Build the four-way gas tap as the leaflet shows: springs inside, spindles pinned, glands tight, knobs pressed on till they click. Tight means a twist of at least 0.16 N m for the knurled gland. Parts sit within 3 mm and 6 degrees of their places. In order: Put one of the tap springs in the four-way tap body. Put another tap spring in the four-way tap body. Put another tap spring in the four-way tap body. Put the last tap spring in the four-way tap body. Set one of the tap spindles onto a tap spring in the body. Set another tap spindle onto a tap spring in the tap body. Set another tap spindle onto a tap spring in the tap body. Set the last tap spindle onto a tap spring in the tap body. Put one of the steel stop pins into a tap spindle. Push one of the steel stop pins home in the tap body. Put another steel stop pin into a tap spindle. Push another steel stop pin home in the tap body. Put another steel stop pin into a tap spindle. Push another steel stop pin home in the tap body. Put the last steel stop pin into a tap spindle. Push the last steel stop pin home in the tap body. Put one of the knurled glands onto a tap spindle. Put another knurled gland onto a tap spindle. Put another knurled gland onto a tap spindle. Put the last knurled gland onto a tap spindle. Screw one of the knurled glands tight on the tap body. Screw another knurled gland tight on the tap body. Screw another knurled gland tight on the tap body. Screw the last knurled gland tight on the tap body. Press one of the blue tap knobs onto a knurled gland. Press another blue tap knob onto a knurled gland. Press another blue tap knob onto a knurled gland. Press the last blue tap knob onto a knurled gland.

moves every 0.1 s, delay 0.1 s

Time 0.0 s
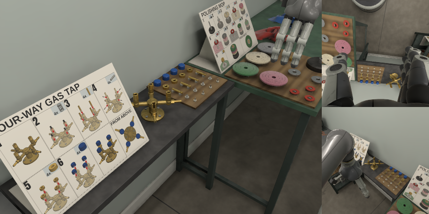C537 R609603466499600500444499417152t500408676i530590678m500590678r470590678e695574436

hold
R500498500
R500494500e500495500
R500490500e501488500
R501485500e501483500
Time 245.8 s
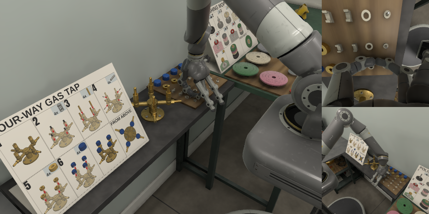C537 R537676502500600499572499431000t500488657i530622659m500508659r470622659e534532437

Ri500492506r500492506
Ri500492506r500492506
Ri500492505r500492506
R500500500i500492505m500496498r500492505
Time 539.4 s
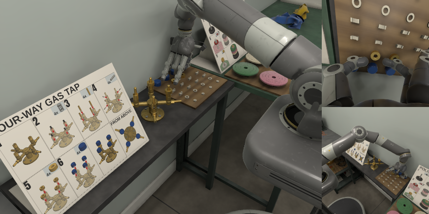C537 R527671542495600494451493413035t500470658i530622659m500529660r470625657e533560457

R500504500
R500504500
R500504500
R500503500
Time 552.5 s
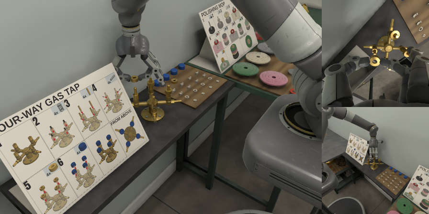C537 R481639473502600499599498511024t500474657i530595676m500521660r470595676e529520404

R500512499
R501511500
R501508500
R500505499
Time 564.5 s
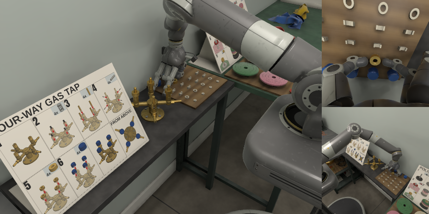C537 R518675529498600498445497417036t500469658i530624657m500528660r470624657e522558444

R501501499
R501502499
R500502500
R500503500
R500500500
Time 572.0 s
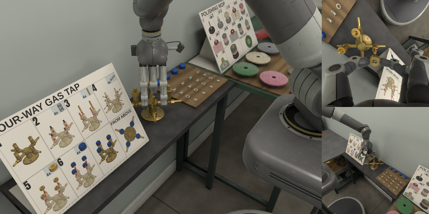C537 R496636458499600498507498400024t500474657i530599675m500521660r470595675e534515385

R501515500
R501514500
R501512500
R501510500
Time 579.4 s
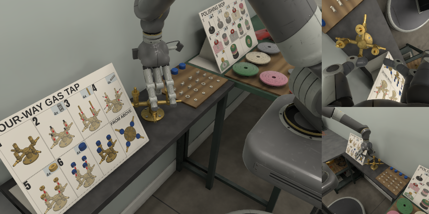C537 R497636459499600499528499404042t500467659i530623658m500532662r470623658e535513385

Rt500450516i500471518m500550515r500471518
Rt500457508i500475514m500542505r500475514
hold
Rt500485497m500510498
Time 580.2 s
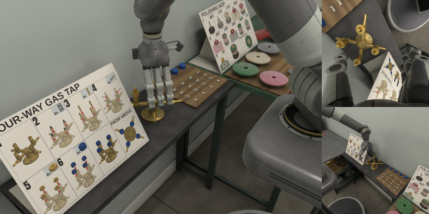C537 R497636459499600499528499404152t500409676i530590678m500589678r470590678e535513385

R500503500t500511500i500488500m500488500r500489500
R500504499t500509500i500488500m500488500r500489500
R500505499t500507500i500488500m500488500r500489500
R500506500t500507499i500488500m500488500r500489500
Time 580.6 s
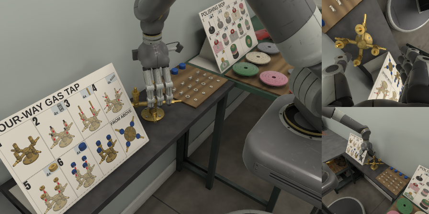C537 R497638458499600499528499404128t500421677i530574678m500573678r470574678e534514386

R500507500t500506499i500488500m500488500r500489500
R500508500t500507499i500488500m500488500r500489500
R500509500t500508500i500488500m500488500r500489500
R500510501t500509500i500488500m500488500r500489500
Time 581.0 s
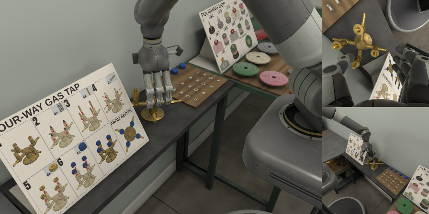C537 R497641458499600499528499404106t500429676i530559678m500558678r470561678e533516386

R500510501t500510500i500488500m500488500r500489500
R500510500t500511500i500488500m500488500r500488500
R500510500t500511500i500488500m500488500r500488500
R500509500t500511500i500488500m500488500r500488500
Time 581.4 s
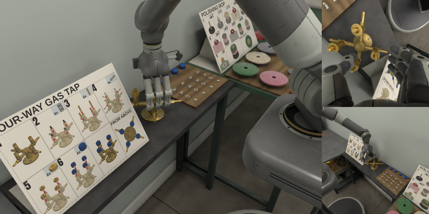C537 R497646459499600499528499404082t500439676i530545678m500544678r470548678e530518387

R500507500t500511500i500488500m500488500r500488500
R500505500t500511500i500489500m500495500r500488500
R500503500t500512500i500495500m500495500r500494500
R500502500t500512500i500496500m500496500r500494500
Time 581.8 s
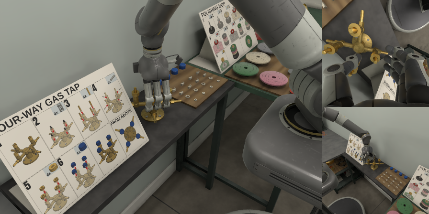C537 R497649459499600499528499404058t500451676i530532678m500533678r470534678e529519388

Rt500512500
Rt500512500m500498500
R501500500t500508498i500495499m500495499r500495499
Rt500504500i500500499m500499500r500499500
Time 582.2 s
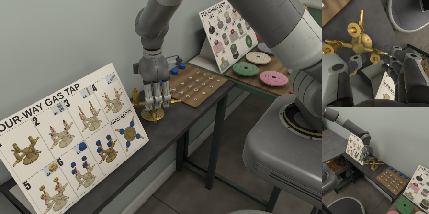C537 R497649459499600499528499404042t500464676i530529678m500529678r470530678e529519388

R500500500t500501500i500499500r500499500
Rt500504500i500496500m500496500r500495500
Ri500497501
Rt500505500i500496500m500495500r500495500
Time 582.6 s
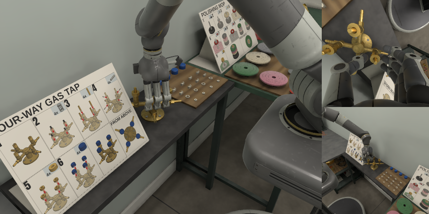C537 R497649459499600499528499404033t500469676i530525678m500525678r470525678e529519388

Rt500505500i500496500m500496500r500495500
R500501500t500504500i500495500m500496500r500495500
Rt500504500i500495500m500501500r500495500
R500500500t500499500i500495500m500501500r500495500
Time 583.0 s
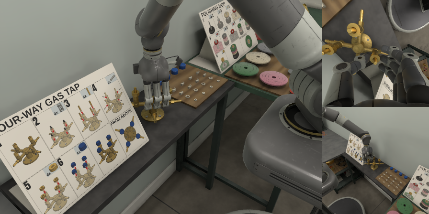C537 R497650458499600499528499404026t500473676i530521678m500523678r470520678e529519388

Rt500499500i500495500r500495500
Ri500495500r500495500
Ri500495500r500495500
Ri500495500r500495500
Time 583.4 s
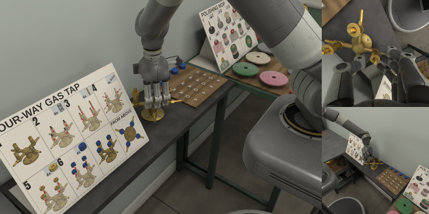C537 R497650458499600499528499404029t500472676i530515678m500524678r470514678e529519388

Ri500495500r500495500
Ri500495500r500495500
Ri500495500r500495500
Rt500501500i500500499m500499500r500499500
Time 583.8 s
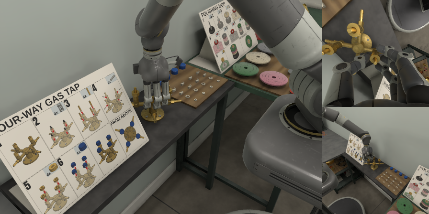C537 R497650458499600499528499404029t500472676i530510678m500524678r470508678e529519388

Rt500504499i500499499m500497499r500499499
Rt500504500i500498500m500496500r500499500
Rt500500501m500495500
Rt500502500i500501501m500499500r500499500
Rt500505498i500500499m500498499r500498499
Rt500508497i500499498m500497498r500497498
hold
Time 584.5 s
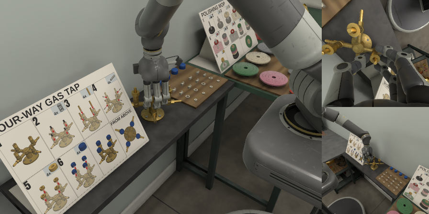C537 R497650458499600499528500404026t500474676i530508678m500523678r470506678e529519388

Rt500507498i500498500m500495499r500497499
Ri500499500
Rm500494499
hold
R501500499500504500500
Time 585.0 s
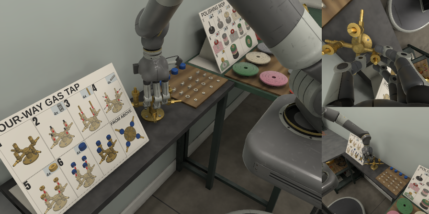C537 R497650459499600499528499404024t500475675i530506676m500523678r470503676e529519388

R501500499500509500500
R500500499500515500500
R500500499500522500500
R500500499500525500500
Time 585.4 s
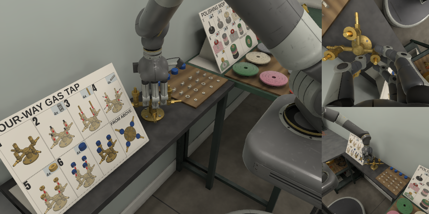C537 R497650459499600499506499400024t500475675i530506676m500523678r470503676e528520387

R500500499500526500500
R500500499500526500500
R500500500500526500500
R500500500500526500500
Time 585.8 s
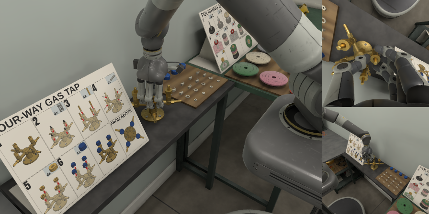C537 R497650459499600500466499406024t500475675i530506676m500523678r470503676e526522384

R500500499500526500500m500494498
R500500499500526500500
R500500500500526500500
R499500500500525500500
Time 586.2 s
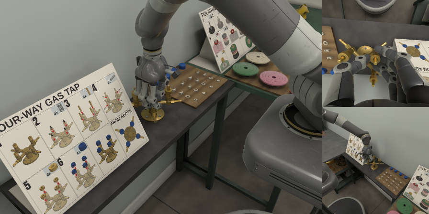C537 R497650459499600500431499427024t500475675i530506676m500523678r470503676e524524382

R500500500500525500500
R500500500500526500500
R500500500500526500500
R500500500500525500500
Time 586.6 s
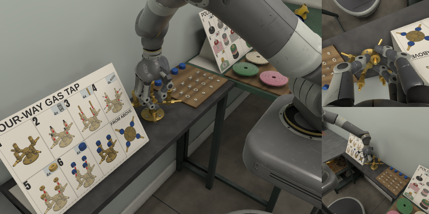C537 R497650459499600501408499460024t500475675i530506676m500523678r470503676e522526380

R500500500500525500500
R499500500500526500500
R499500500500526500500
R500500500500526500500
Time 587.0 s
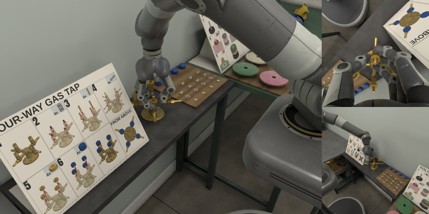C537 R497650459499600501400499499024t500475675i530506676m500523678r470503676e521528378

R500500500500525500500
R499500500500525500500
R500500500500526500500
R500500500500526501500
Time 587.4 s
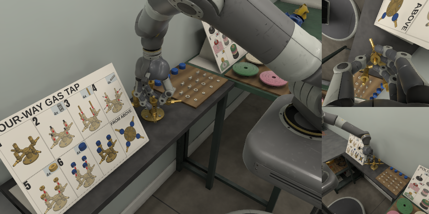C537 R497650459500600501408499538024t500475675i530506676m500523678r470503676e520530377

R500500500500525501500
R500500500500522500500
R499500500500517500500
R499500500500510500500
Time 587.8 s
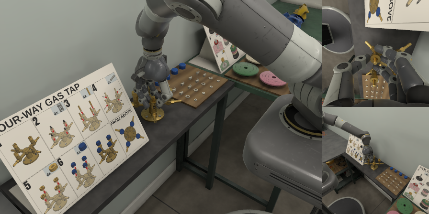C537 R497650459500600502426499567024t500475675i530506676m500523678r470503676e519531376

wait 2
Rt500504499m500495499
Rt500501500m500499500
Rt500499500i500501500m500501500r500501500
Rt500498500i500503500m500502500r500503500
Rt500497500i500504500m500504500r500504500
Rt500496500i500506501m500505500r500506501
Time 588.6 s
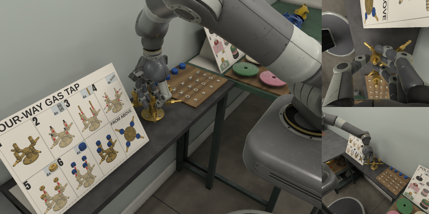C537 R496650459500600502428499569028t500473676i530507676m500524678r470504676e519531376

Rt500489500i500520501m500509500r500519501
Rt500491500i500519501m500505500r500520501
Rt500496500i500516501m500501500r500519501
Rt500502500
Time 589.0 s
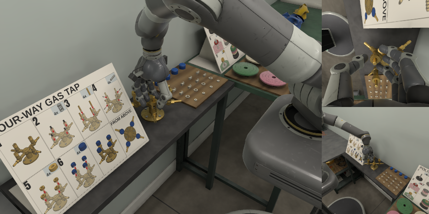C537 R496650459500600502428499569044t500465676i530525677m500532679r470521677e519531376

R501500500500498500500r500506501
R501500500500490500500
R500500500500479500500i500501500
R500500500500467500500r500501500
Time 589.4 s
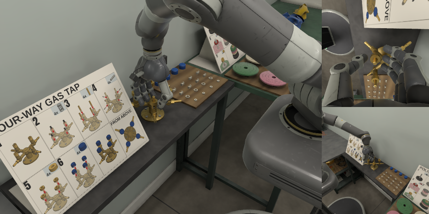C537 R497650459500600502420499560040t500467676i530529678m500530678r470529678e519531377

R500500500500459500500
R500499500500456500500
R500500500500455500500
R500500499500455500500
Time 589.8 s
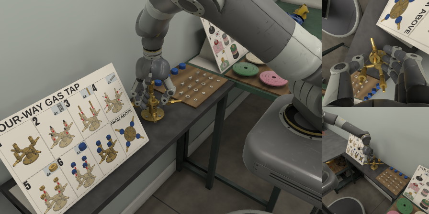C537 R496650459499600501400499501039t500467676i530530678m500530678r470530678e522527379

R500500500500456500500
R500500499500456500500
R500499500501456500500
R501500500501455500500
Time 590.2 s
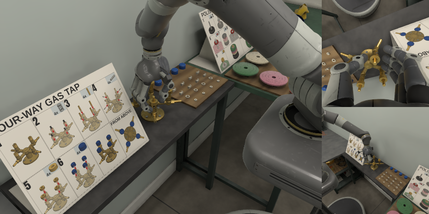C537 R496650459498600500423499437039t500467676i530530678m500530678r470530678e524524382

R501500500500455500500
R501500500500456500500
R501500500500456500500
R500500499500455500500
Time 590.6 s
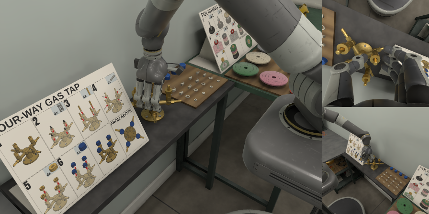C537 R497650458499600499481499402039t500467676i530530678m500530678r470530678e527521386

R500500500500455500500
R500499501501456500500
R501499500501456500500
R501500500500456500500
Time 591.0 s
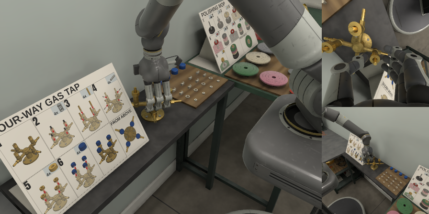C537 R497650458500600499549500413039t500467676i530530678m500530678r470530678e530517390

R501500501500456500500
R500500501500456500500
R501499500500455500500
R500500500500455500500
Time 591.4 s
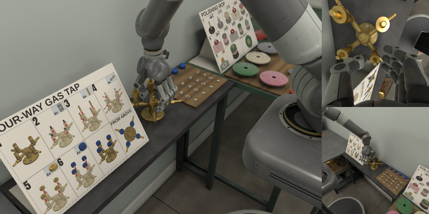C537 R497650459500600499594499465039t500467676i530530678m500530678r470530678e534515395

R500500500500456500500
R500500500500456500500
R500499501500456500500
R500499501500456500500
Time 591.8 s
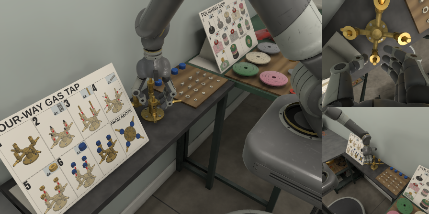C537 R497650459501600500594499533039t500467676i530530678m500530678r470530678e538512400

R500500500500456500500
R499500500500456500500
R500500500500455500500
R500500500500455500500
